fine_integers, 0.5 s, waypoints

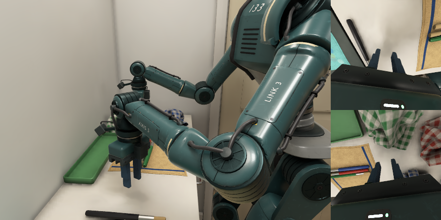R 501 -222 867, -1 0 -100, 9 -100 0, 30. L 429 200 839, 0 1 -100, -43 -91 -1, 32. Base. Camera 278 697 1208, 11 -94 -32, -99 -12 0
50063,-22173,86661,31353,1347,-201,2996,42866,19973,83908,-30595,6826,43,3195,0,0,0

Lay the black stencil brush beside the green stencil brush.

50060,-22170,86667,31348,1346,-200,2996,42850,26660,82875,-31299,919,105,3195,-7,-2,-2
